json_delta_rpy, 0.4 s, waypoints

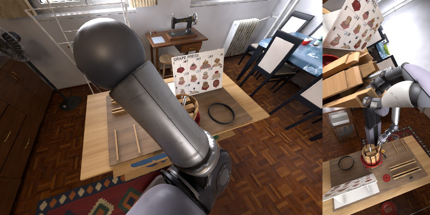R 327 -339 202, -23 -29 -93, -12 -94 32, 4, tips 13 32 104, 20 49 105, 5 48 105, -8 30 54. Base. Head -46 53. Camera 103 -54 684, 42 -43 -80, -72 -70 0

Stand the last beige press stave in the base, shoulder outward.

{"arm": {"position": {"x": -1.9, "y": -5.2, "z": -1.5}, "rotation": {"roll": 3.3, "pitch": -2.1, "yaw": -0.1}, "grip": 0.00, "thumb": {"thumb_x": 1.0, "thumb_y": 13.5, "thumb_z": -4.9}, "index": {"index_x": -0.9, "index_y": -5.7, "index_z": -1.7}, "middle": {"middle_x": -0.3, "middle_y": -6.1, "middle_z": -2.6}, "ring": {"ring_x": 0.0, "ring_y": 0.3, "ring_z": -0.4}}, "base": {"forward": 0.1, "left": -0.2, "turn_left": 0.0}}
